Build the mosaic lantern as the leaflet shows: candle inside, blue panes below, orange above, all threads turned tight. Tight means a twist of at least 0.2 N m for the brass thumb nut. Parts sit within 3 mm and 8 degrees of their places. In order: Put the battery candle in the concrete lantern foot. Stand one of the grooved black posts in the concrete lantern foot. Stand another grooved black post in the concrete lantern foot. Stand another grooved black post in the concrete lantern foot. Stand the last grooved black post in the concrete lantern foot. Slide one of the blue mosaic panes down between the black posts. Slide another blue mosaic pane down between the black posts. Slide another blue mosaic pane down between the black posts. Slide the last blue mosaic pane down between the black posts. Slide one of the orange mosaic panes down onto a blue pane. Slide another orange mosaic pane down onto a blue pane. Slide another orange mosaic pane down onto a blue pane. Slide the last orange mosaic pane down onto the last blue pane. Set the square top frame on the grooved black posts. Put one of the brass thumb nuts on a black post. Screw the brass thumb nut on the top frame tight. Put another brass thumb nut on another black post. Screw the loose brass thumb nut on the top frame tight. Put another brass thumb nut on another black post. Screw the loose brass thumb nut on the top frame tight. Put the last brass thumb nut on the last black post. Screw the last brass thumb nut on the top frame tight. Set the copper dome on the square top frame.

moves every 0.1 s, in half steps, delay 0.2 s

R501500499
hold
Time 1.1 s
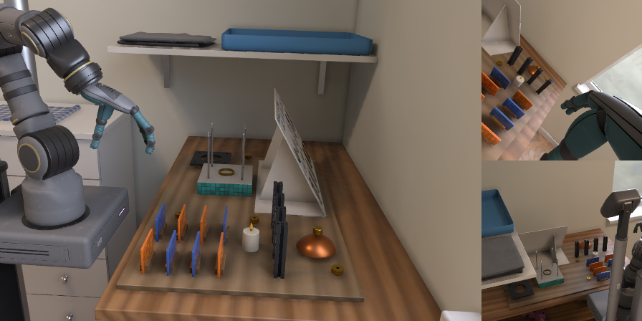C520 R450564434500600500600500493081t513490603i520589604m505590605e371524490

Ri501500500
Rm501500500
Ri502500500m502500500
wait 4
R507502501
R524506513500498500500
R548514525500496500500t500502501i500495501m500497500
R575524541500494500500t500508501i500489501m500492500
R595530552500494500500t500512501i500486501m500488500
R605534559500494500500t500512501i500488500m500488500
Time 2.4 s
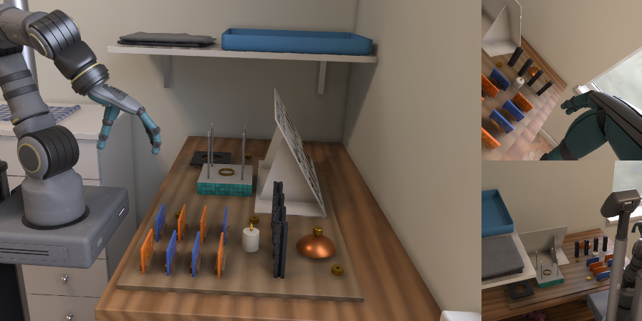C520 R454565436500600500600500494081t513490603i520588605m505589605e372524489

R608534562500492500500i500496500m500489500
R609536561500492500500t500505499i500497500m500495500
R608538559501492499500t500503498m500496500
R606544558501492499500t500498500i500497500m500497500
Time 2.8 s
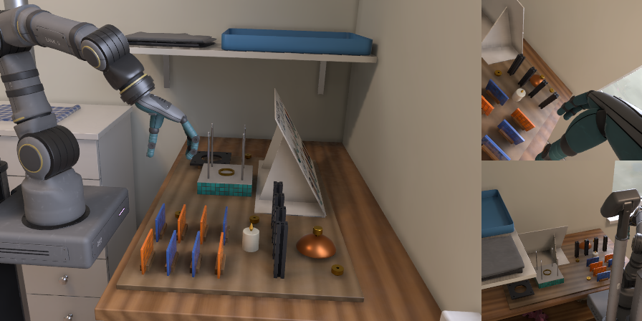C520 R472571446500600500600500498058t513503606i520573606m505575605e380521486

R602550556501492499500t501514500i500490500m500490499
R596562554499494499500t500502500i500499500m500499500
R589574549500494497500t501515498i500495499m500495499
R578590544500494497500t499496499i500505499m500505500
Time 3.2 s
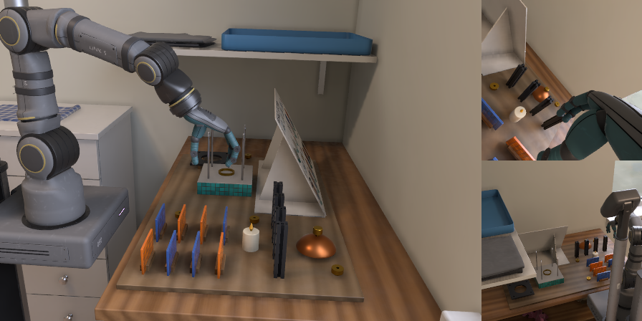C520 R491579458499600500600501504051t513506605i520569606m505569605e394519481

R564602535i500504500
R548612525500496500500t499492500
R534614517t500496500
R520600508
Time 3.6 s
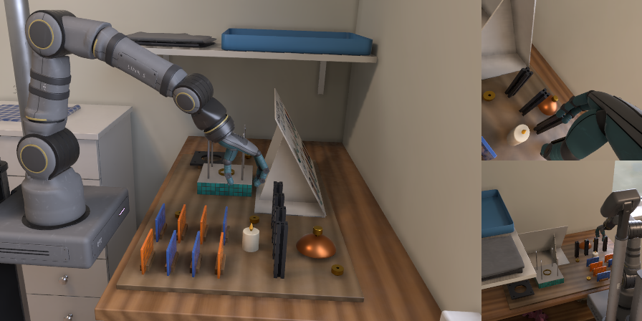C520 R506595466500600500600500507046t513511604i520570605m505570605e409521479

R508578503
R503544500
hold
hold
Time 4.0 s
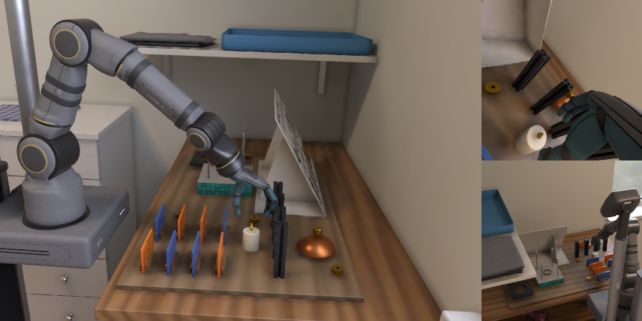C520 R511613469499600500600501508052t513507604i520572605m505572605e421524476

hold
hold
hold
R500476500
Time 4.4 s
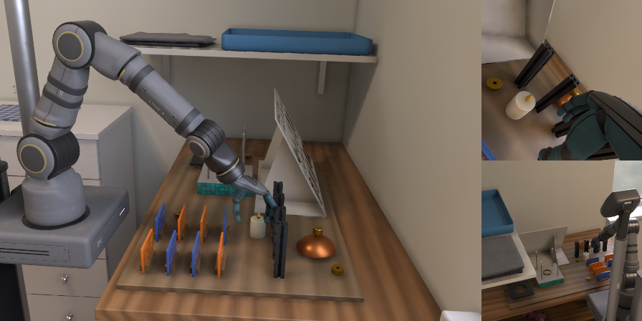C520 R511616469500600500600500508052t513507604i520572605m505572605e422525475

R501450501500498500500
R504418510500490500500
R507402518500480500500
R511402537500462500500
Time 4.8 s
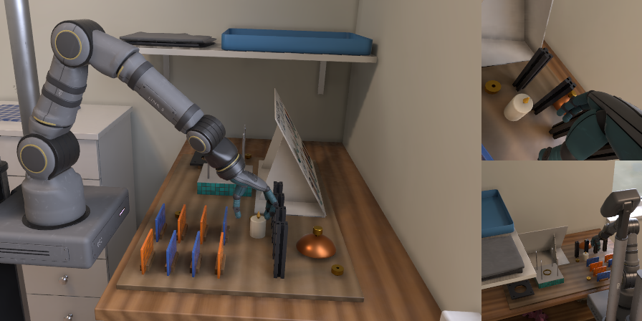C520 R511612469500600500600500509052t513507604i520572605m505572605e420524476

R516422555500446500500
R518478561500438500500
R518538558501442499500
R514584540503460500500
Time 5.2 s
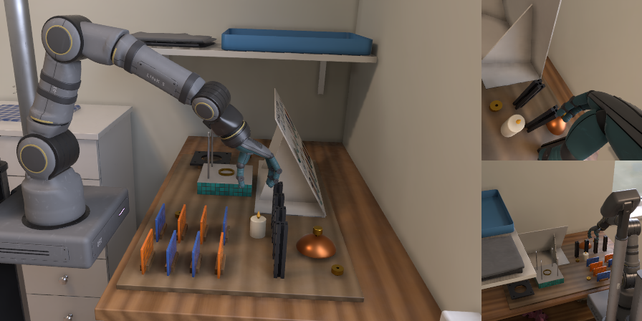C520 R513595475500600500595500530052t513507604i520572605m505572605e416522477

R509600523503478500500
R503592508500490500500
R499570501
R500538500
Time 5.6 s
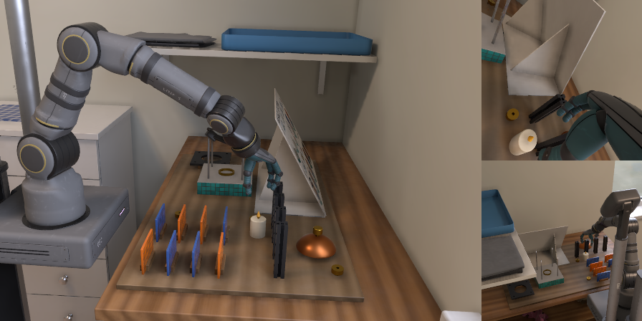C520 R516606484500600500583500556052t513507604i520572605m505572605e425526474

R499516499
hold
hold
hold
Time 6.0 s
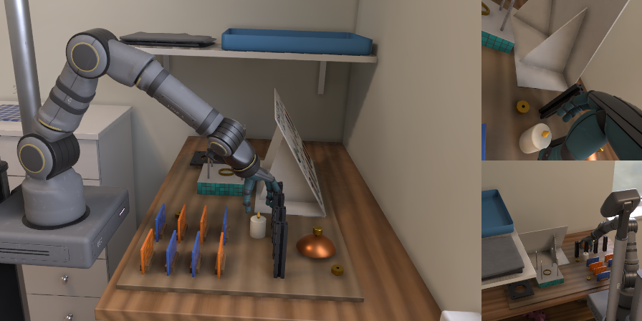C520 R516615484500600500582500557052t513507604i520572605m505572605e429529473

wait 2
R501524501
R501546504t500504500i500498500m500497500
R501560504t500509500i500492500m500492500
R500552500t500513500i500489500m500488500
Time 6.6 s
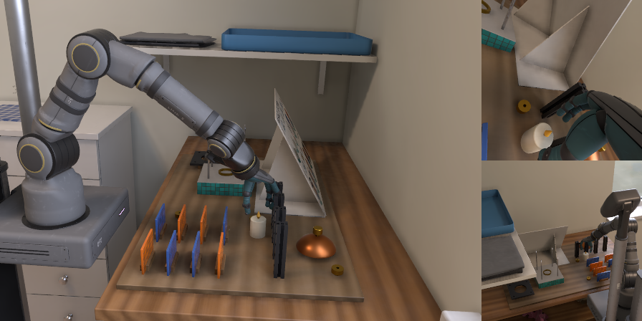C520 R515618485500600500582500557052t513507604i520572605m505572605e429529472

R500534500i500488500m500489500
Rt500504500i500498500m500498500
Rt501510498i499497499m500497499
Rt501519495i499494498m500494497
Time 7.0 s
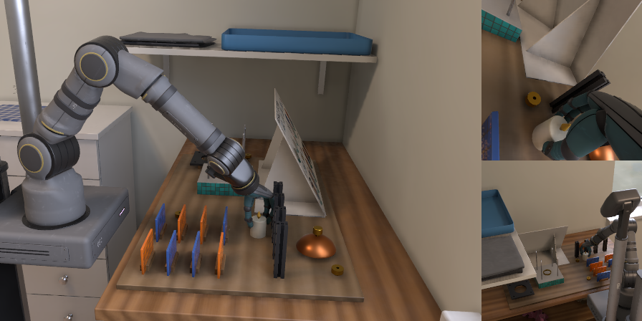C520 R516626485500600500582500557033t513516605i520562606m505562605e433532470

Rt501519495i499492498m500492497
Rt501520495i499489498m500489497
hold
hold
hold
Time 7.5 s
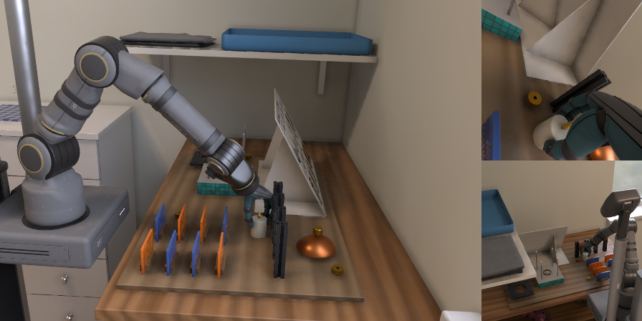C520 R516627485500600500582500557031t513519604i520563605m505562605e433532470

R500476497
R500448497
R501414499
R500394500
